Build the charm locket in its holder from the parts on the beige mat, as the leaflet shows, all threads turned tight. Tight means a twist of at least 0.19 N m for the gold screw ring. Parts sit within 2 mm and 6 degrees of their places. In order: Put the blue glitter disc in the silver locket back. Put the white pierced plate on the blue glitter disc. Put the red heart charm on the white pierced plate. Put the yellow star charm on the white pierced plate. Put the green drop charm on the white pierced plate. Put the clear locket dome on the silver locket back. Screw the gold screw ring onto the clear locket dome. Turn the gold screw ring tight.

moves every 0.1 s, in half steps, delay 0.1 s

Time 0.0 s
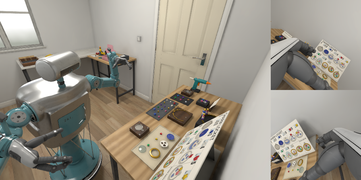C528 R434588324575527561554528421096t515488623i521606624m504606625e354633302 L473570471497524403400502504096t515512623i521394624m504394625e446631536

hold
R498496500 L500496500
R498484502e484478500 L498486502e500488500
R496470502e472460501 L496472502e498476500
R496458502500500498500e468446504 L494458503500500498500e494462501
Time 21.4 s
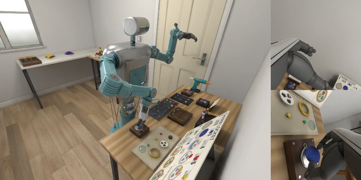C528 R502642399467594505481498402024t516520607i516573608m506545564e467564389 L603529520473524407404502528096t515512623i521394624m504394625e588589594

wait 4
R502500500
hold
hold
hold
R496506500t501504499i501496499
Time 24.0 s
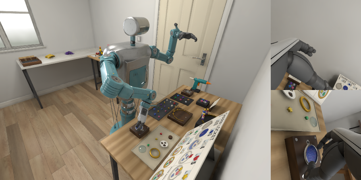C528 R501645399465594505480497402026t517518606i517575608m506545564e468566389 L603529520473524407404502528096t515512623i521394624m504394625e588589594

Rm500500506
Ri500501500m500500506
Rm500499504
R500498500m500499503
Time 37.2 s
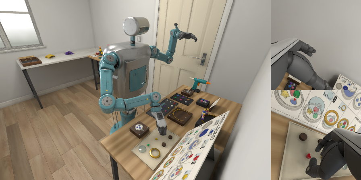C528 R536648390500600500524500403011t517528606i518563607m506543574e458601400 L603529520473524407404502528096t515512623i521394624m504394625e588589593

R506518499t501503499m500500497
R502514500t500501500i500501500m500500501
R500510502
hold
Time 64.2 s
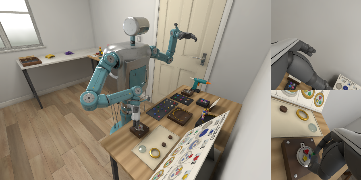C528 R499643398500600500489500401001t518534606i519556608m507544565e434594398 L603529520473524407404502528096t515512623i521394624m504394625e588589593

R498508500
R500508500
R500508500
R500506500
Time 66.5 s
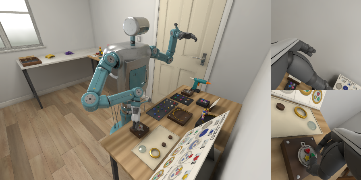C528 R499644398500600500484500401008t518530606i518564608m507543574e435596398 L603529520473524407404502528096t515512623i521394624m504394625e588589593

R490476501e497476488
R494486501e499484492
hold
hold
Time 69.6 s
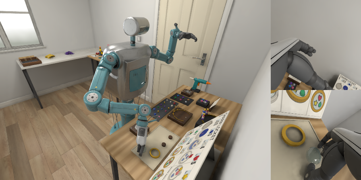C528 R506653364500600500476500403031t516515608i516579608m507544574e440592395 L603529520473524407404502528096t515512623i521394624m504394625e588589594

hold
Rt500505499i500495499
Ri500495500
Ri500495500
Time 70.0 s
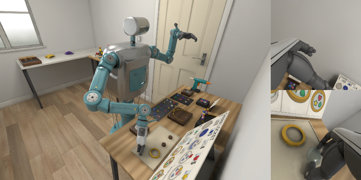C528 R506653365500600500476500403024t517520607i517573608m507544574e440592395 L603529520473524407404502528096t515512623i521394624m504394625e588589594

Rt500499500i500498499
Rt500502499i500497498m500500497
hold
Rt501504499i501497499m500500497
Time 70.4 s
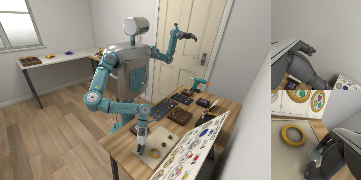C528 R506653364500600500476500403023t516520607i517571607m507544573e440592395 L603529520473524407404502528096t515512623i521394624m504394625e588589594

Ri501495499m500500497
Rt500503499m500500497
Rm500500497
R500498502
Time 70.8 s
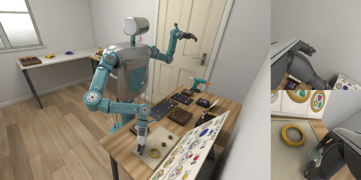C528 R506653364500600500476500403022t517520607i517572608m507544569e440592395 L603529520473524407404502528096t515512623i521394624m504394625e588589594

R498482514m500500497
R496464533
R494452563
R491450590m500501498
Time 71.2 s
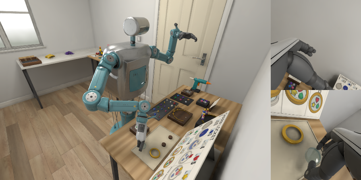C528 R505648369500600500476500403022t517521607i517572608m507544566e439592395 L603529520473524407404502528096t515512623i521394624m504394625e588589594

R491458604e498500500
R490470602
R493486592502500500500e516500498
R493500575e523480487
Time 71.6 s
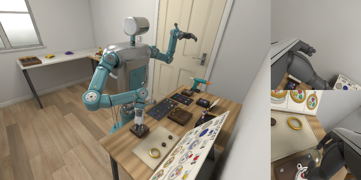C528 R503640390500600499476500403023t517521607i517572608m507545564e439592395 L603529520473524407404502528096t515512623i521394624m504394625e588588593

R494510551e520478485
R495518529
R500514514
R500506504
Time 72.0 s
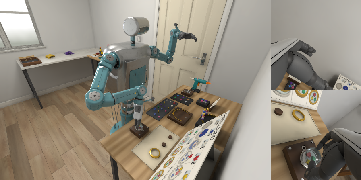C528 R502642399500600500476500403023t517521607i517572608m507545564e442589394 L603529520473524407404502528096t515512623i521394624m504394625e588589593

hold
hold
R500502500
R500506500
R500508500
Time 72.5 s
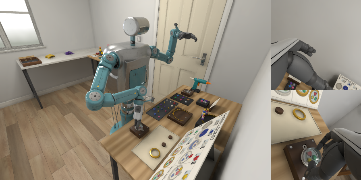C528 R502643399500600500476500403023t517521607i517572608m507545564e442590394 L603529520473524407404502528096t515512623i521394624m504394625e588588593

R500508500
R500506500
R500506500
hold
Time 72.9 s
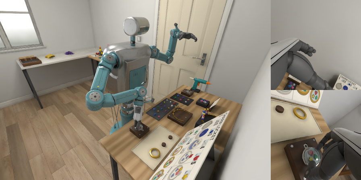C528 R502644399500600500476500403023t517521607i517572608m507545564e442591394 L603529520473524407404502528096t515512623i521394624m504394625e588589593

R500502500
hold
hold
hold
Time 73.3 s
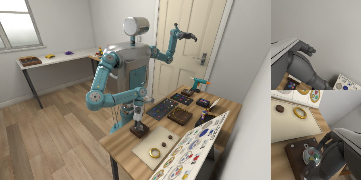C528 R502645399500600500476500403023t517521607i517572608m507545564e442591394 L603529520473524407404502528096t515512623i521394624m504394625e588589594

hold
hold
hold
hold
hold
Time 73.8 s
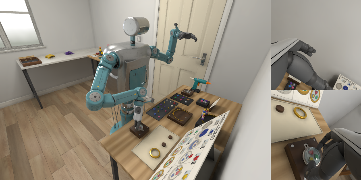C528 R502645399500600500476500403023t517521607i517572608m507545564e442591394 L603529520473524407404502528096t515512623i521394624m504394625e588589594

hold
Rt500502499i500498499
Rt500501500i500499500
Rt500499500i500501500
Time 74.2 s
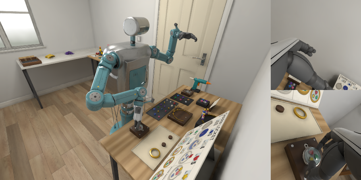C528 R502645399500600500476500403023t517521607i517572608m507545564e442591394 L603529520473524407404502528096t515512623i521394624m504394625e588589593

Rt500498500i500502500
Rt500497500i500503500
Rt499495501i499506500m500499504
Rm500499507
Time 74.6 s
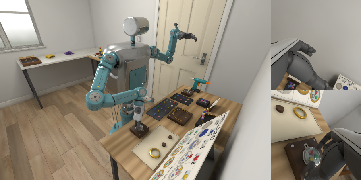C528 R502645399500600500476500403026t517518607i517574608m507545564e442591394 L603529520473524407404502528096t515512623i521394624m504394625e588589593

Rm500499507
Rm500500506
hold
hold
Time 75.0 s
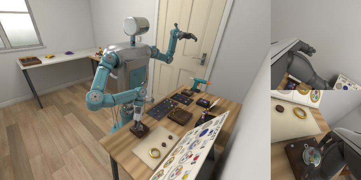C528 R502645399500600500476500403031t516515608i516578608m507543572e442591394 L603529520473524407404502528096t515512623i521394624m504394625e588589594

R500496500
R500488500m499500501
R500482500e505484493
R500478500e507476489
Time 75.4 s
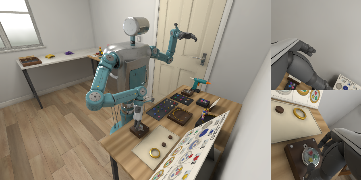C528 R502643399500600500476500403031t516515608i516578608m506544574e442590394 L603529520473524407404502528096t515512623i521394624m504394625e588589593

R500476500e508472487
R500480500e507476489
hold
R500496500
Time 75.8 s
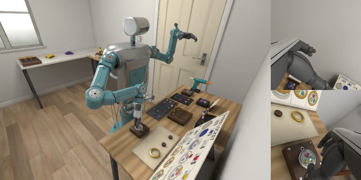C528 R502639399500600500476500403031t516515608i516578608m506544574e444585392 L603529520473524407404502528096t515512623i521394624m504394625e588589594

hold
hold
R508492481t499498503i499502504
R519486461t499496506i499505508
R532492434i499504506
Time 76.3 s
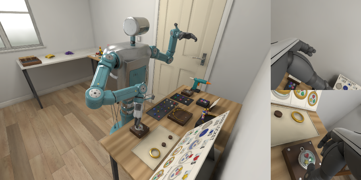C528 R503638398500600500476500403032t516515608i516579609m506544574e444584392 L603529520473524407404502528096t515512623i521394624m504394625e588589594

R542502416
R548512401498498500500t500499502
R550516399t500499501e530490496
R547520406e534494498
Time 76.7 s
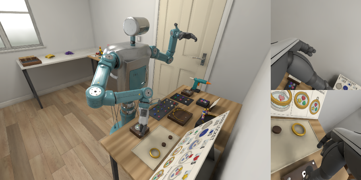C528 R511638382500600500476500403038t515511614i515583615m506544574e446582391 L603529520473524407404502528096t515512623i521394624m504394625e588589594

R542522414e536500500
R534526429e534506502
R527524442
R519520459
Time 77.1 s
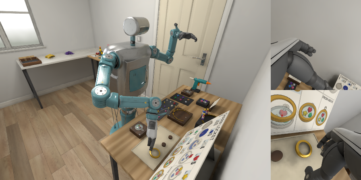C528 R520643364499600500476500403038t515510614i515583615m506544574e454582391 L603529520473524407404502528096t515512623i521394624m504394625e588589593

R513518474
R507512489
hold
hold
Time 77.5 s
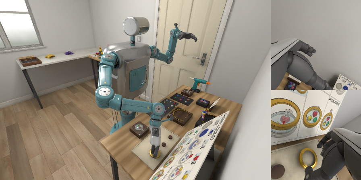C528 R523646358500600500477500403038t515510614i515583615m506544574e457583391 L603529520473524407404502528096t515512623i521394624m504394625e588589593

hold
R500508500500502500500
R502516498
R502518500
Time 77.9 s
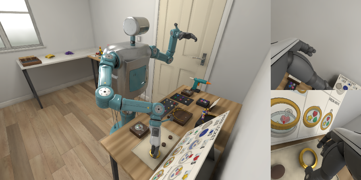C528 R523647358500600500476500403038t515510614i515583615m506544574e457584391 L603529520473524407404502528096t515512623i521394624m504394625e588589593

R500516500
R500514500
R500510500
hold
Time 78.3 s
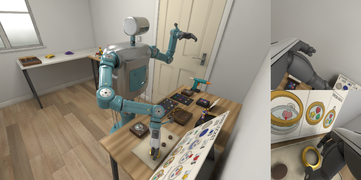C528 R523650358500600500476500403038t515510614i515583615m506544574e458585392 L603529520473524407404502528096t515512623i521394624m504394625e588589593

hold
hold
R500504500t501505493i501495493
R500508500
Rt501505494i501496494
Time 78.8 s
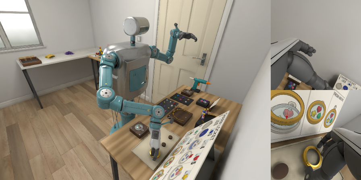C528 R523651358500600500476500403036t515511613i515582613m506544574e458585392 L603529520473524407404502528096t515512623i521394624m504394625e588589593

Rt500499501i500501500
Rt499501502i500497501m500500499
Rt499503502i500495501m501500497
hold
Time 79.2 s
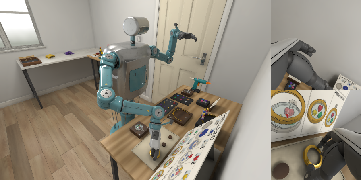C528 R523652358500600500476500403033t516514609i516579609m506544574e458586392 L603529520473524407404502528096t515512623i521394624m504394625e588589593

R497494506500496500500t500504500i500496499m500500497
R492480517500490500500m500500497
R487472524500470500500m500500497
R485474528500442500500t501504499m500500497e432470488
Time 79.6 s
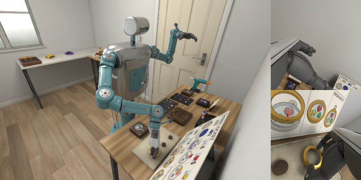C528 R522651359500600500478500403032t515514610i516578610m506544571e456585392 L603529520473524407404502528096t515512623i521394624m504394625e588589593

R486480530500422500500
R486484532502416500500m500500497
R486486532502414500500
R484488532500412500500
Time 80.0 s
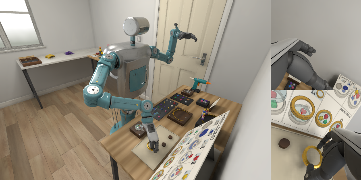C528 R519645366500600500527500404032t516514610i516578610m506544567e441579390 L603529520473524407404502528096t515512623i521394624m504394625e588589594

R484488530500412498500t500504499m500500497
R486488530502412498500
R487490528502414500500e463466507
R489492526500420500500i501496499m500501499e478466503
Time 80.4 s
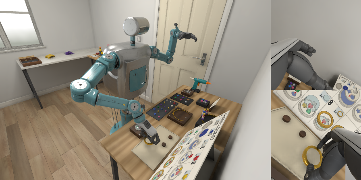C528 R516643372500600500579500438032t516514610i516578610m506544564e427573392 L603529520473524407404502528096t515512623i521394624m504394625e588589594

R489492524500426500500e486476502
R489494522502428500500e494488501
R489494522502426500500e504494498
R489494524500422500500
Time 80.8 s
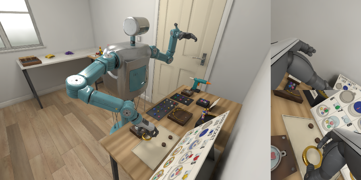C528 R513641378500600500599500488032t516514610i516578610m506545563e423568393 L603529520473524407404502528096t515512623i521394624m504394625e588589593

R489492528500416498500
R488494530500412500500
R488494530500410500500
R488494530500410500500
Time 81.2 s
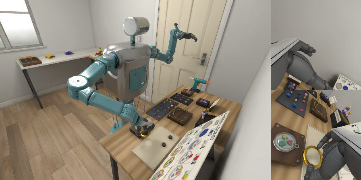C528 R511640383500600500589500545032t516514610i516578610m506545563e427570391 L603529520473524407404502528096t515512623i521394624m504394625e588589593

R488496530500410500500e553506487
R488498530500412500500e557504487
R487498528500412500500e559504489
R487500526500412502500e558506493
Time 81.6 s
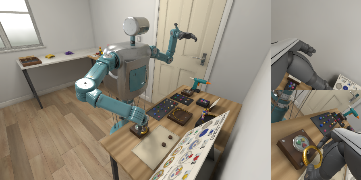C528 R508639389501600500545499589032t516514610i516578610m506545563e437571389 L603529520473524407404502528096t515512623i521394624m504394625e588588593

R487500526498412502500e558504495
R487502526498416500500e552502496
R489502526500420500500e548494496
R491504521500430500500e542492497
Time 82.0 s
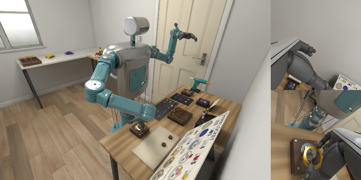C528 R505639394501600500485500599032t516514610i516578610m506545563e448572388 L603529520473524407404502528096t515512623i521394624m504394625e588589593

R494506515500442500500
R494510513500458500500
R495514511500476502500
R497512508500490502500
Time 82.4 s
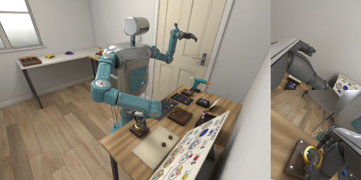C528 R504640398501600501445500583032t516514610i516578610m506545563e454572388 L603529520473524407404502528096t515512623i521394624m504394625e588588594

hold
hold
hold
R498504500498500498500
R498506502
